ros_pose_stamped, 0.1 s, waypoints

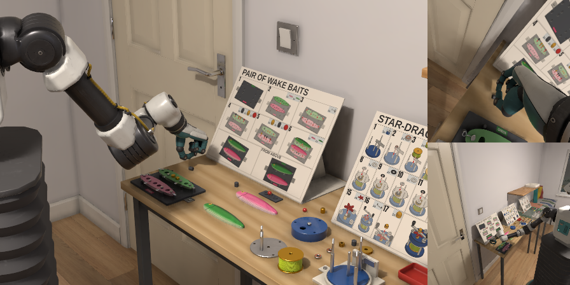R 435 -564 29, 0 0 -100, 47 -88 0, 0, tips 17 40 105, 22 50 106, 6 45 63, -10 41 57, -22 41 51. Base. Camera -1388 -242 837, 91 -19 -38, -22 -98 -2
pose: {position: {x: 0.4349, y: -0.5640, z: 0.0294}, orientation: {x: 0.971, y: 0.241, z: 0.002, w: 0.001}}
gripper: {position: 0.0000}
thumb: {thumb_x: 0.0174, thumb_y: 0.0400, thumb_z: 0.1050}
index: {index_x: 0.0217, index_y: 0.0500, index_z: 0.1062}
middle: {middle_x: 0.0064, middle_y: 0.0446, middle_z: 0.0630}
ring: {ring_x: -0.0096, ring_y: 0.0411, ring_z: 0.0566}
little: {little_x: -0.0217, little_y: 0.0412, little_z: 0.0512}
base: {forward: 0.0000, left: 0.0000, turn_left: 0.000}

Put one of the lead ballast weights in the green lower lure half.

pose: {position: {x: 0.4349, y: -0.5640, z: 0.0294}, orientation: {x: 0.968, y: 0.249, z: 0.013, w: -0.004}}
gripper: {position: 0.0006}
thumb: {thumb_x: 0.0175, thumb_y: 0.0399, thumb_z: 0.1029}
index: {index_x: 0.0209, index_y: 0.0519, index_z: 0.1051}
middle: {middle_x: 0.0064, middle_y: 0.0447, middle_z: 0.0649}
ring: {ring_x: -0.0098, ring_y: 0.0417, ring_z: 0.0573}
little: {little_x: -0.0211, little_y: 0.0407, little_z: 0.0516}
base: {forward: 0.0000, left: 0.0003, turn_left: 0.000}
